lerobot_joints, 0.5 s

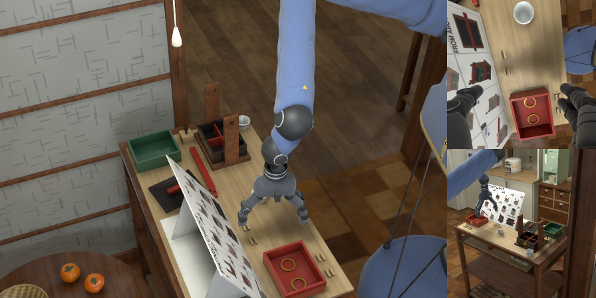R joints 116 -1 -117 95 -61 24 6, 703 188 144, -1 -1 -100, -100 0 1, 144, tips 0 -84 176, 15 82 178, -15 82 178. Torso joints 640. Base. Camera 951 1257 1478, -8 -71 -70, -99 12 -1
{"j1.pos": 115.9, "j2.pos": -1.0, "j3.pos": -117.2, "j4.pos": 95.0, "j5.pos": -61.0, "j6.pos": 23.7, "j7.pos": 5.9, "grip.pos": 94, "thumb_x.pos": 0.0, "thumb_y.pos": -83.9, "thumb_z.pos": 176.4, "index_x.pos": 15.2, "index_y.pos": 82.1, "index_z.pos": 178.2, "middle_x.pos": -15.2, "middle_y.pos": 82.1, "middle_z.pos": 178.2, "t1.pos": 639.8, "forward.pos": 0.0, "left.pos": 0.0, "turn_left.pos": 0.0}

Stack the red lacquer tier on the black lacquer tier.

{"j1.pos": 114.2, "j2.pos": -10.7, "j3.pos": -117.2, "j4.pos": 90.5, "j5.pos": -58.0, "j6.pos": 23.0, "j7.pos": -1.4, "grip.pos": 95, "thumb_x.pos": 0.0, "thumb_y.pos": -84.5, "thumb_z.pos": 176.7, "index_x.pos": 15.2, "index_y.pos": 82.1, "index_z.pos": 178.1, "middle_x.pos": -15.2, "middle_y.pos": 82.2, "middle_z.pos": 178.0, "t1.pos": 640.6, "forward.pos": 0.0, "left.pos": 0.0, "turn_left.pos": 0.0}
